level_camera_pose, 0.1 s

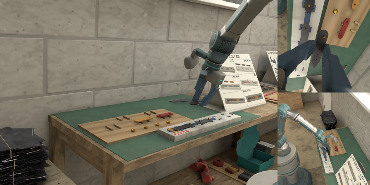R 254 264 1077, -22 95 23, -63 -32 71, 23. Camera 1185, 2 23 97, 100 -8 0
R563566519478595523437468571023

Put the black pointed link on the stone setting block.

R576566525479595524437468571019
